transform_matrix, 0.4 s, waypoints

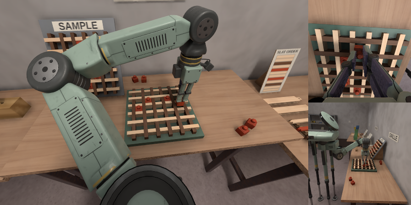R 561 -160 90, 0 0 -100, -100 -5 0, 14. Base. Head -7 47. Camera 235 -10 415, 68 -8 -73, -12 -99 0
matrix: 0.051 -0.999 0.000 0.561 -0.999 -0.051 0.004 -0.160 -0.004 0.000 -1.000 0.090; gripper: 0.014
base: 0.000 0.000 0.000
head: -0.123 0.819

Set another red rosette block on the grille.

matrix: 0.053 -0.999 -0.003 0.561 -0.999 -0.053 0.004 -0.160 -0.004 0.002 -1.000 0.086; gripper: 0.007
base: 0.000 -0.001 0.000
head: -0.140 0.818
